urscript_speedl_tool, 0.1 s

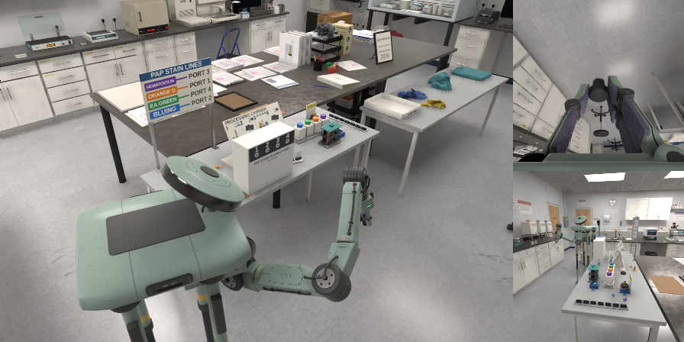R 410 920 1056, 34 92 18, -45 -1 89, 27. Base. Camera 2023, 0 55 83, 100 1 0

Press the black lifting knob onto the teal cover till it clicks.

speedl(in_tool([0.000, 0.000, 0.000, 0.00, 0.00, 0.00]), a=5)
rq_move(254)
set_base([0.196, -0.047, 0.29])
